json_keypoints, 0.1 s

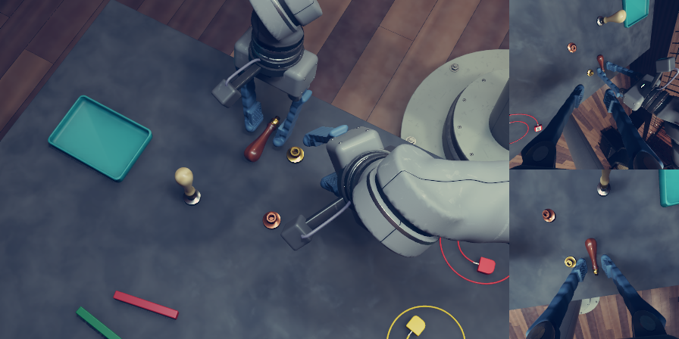R 645 -25 24, 18 9 -98, 46 -89 0, 30. L 631 103 139, -5 -57 -82, -7 -81 58, 42. Camera 840 388 945, -14 -36 -92, -86 50 -6
{"right": {"points": [623.4, -36.3, 141.7, 633.4, -3.1, 24.2, 656.4, -47.2, 24.2]}, "left": {"points": [637.3, 171.7, 237.0, 629.0, 77.5, 156.9, 633.3, 127.9, 121.1]}}

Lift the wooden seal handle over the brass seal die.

{"right": {"points": [623.3, -36.8, 133.5, 633.7, -3.5, 16.0, 656.7, -47.5, 16.1]}, "left": {"points": [637.4, 172.0, 237.0, 629.1, 77.8, 157.0, 633.4, 128.2, 121.1]}}
